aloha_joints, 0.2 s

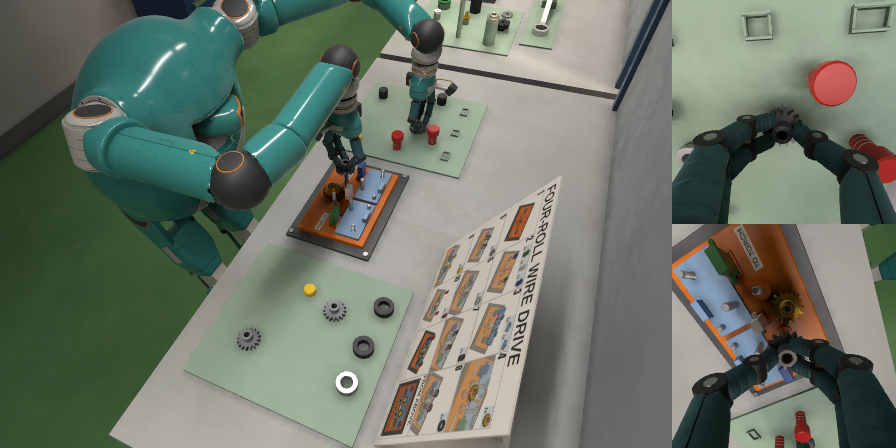R joints 111 33 -67 97 94 -97 -68, 436 36 94, 0 0 -100, -91 41 0, 10, tips 0 -13 144, 12 13 146, -12 14 146. L joints 92 76 -69 96 -86 86 -55, 522 310 26, -1 1 -100, -11 -99 -1, 15, tips 0 17 145, 12 -15 146, -12 -16 146. Torso joints 424. Base. Camera 768 -661 786, -31 57 -76, 91 41 -6
[1.613, 1.333, -1.208, 1.679, -1.507, 1.503, -0.965, 0.12, 0.000, 0.017, 0.145, 0.012, -0.015, 0.146, -0.012, -0.016, 0.146, 1.938, 0.581, -1.170, 1.684, 1.644, -1.688, -1.192, 0.08, 0.000, -0.013, 0.144, 0.012, 0.013, 0.146, -0.012, 0.014, 0.146, 0.424, 0.000, 0.000, 0.000]

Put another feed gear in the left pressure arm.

[1.610, 1.331, -1.210, 1.677, -1.508, 1.502, -0.966, 0.13, 0.000, 0.017, 0.145, 0.012, -0.017, 0.147, -0.012, -0.016, 0.146, 1.937, 0.582, -1.169, 1.684, 1.642, -1.688, -1.207, 0.00, 0.000, -0.004, 0.141, 0.012, 0.006, 0.143, -0.012, 0.006, 0.143, 0.424, 0.000, 0.000, 0.000]
